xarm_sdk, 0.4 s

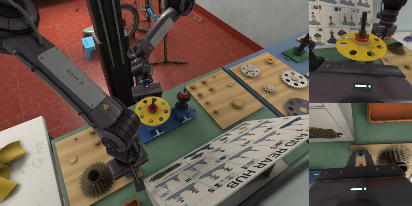R 545 -190 24, 0 0 -100, 5 -100 0, 25. L 423 -40 99, 94 -25 -21, -26 -97 0, 24. Base. Camera 746 -216 653, -53 30 -80, 49 87 0
right.set_servo_cartesian([545.2, -190.2, 24.0, 180.0, 0.0, 2.9])
right.set_gripper_position(197)
left.set_servo_cartesian([423.1, -40.0, 98.9, 179.6, -77.8, -14.5])
left.set_gripper_position(182)
base.move(0.0, 0.0, 0.0)

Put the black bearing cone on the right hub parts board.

right.set_servo_cartesian([541.5, -186.7, 95.4, 180.0, 0.0, 2.9])
left.set_servo_cartesian([423.2, -40.0, 99.1, 179.5, -77.9, -14.4])
left.set_gripper_position(2)
base.move(-0.2, 0.2, 0.0)
